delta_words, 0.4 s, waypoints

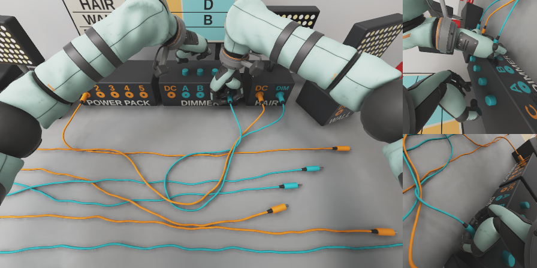R 82 365 395, 47 88 3, -88 47 6, 8, tips 15 25 90, 15 54 92, 6 36 61. L -25 289 475, -15 83 53, -95 3 -32, 12, tips 15 -22 91, 14 -57 92, 6 -36 62. Base. Head 0 34. Camera 1203, 0 79 61, 100 0 0

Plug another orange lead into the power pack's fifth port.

R left 8 up 42 near 33 tipleft 1 open 1t499500500i500500500m500500501 L left 140 down 11 near 74 tipnear 8 ccw 24 tipright 10 close 1t500500500i500500500m500500500 B500500500 E499499
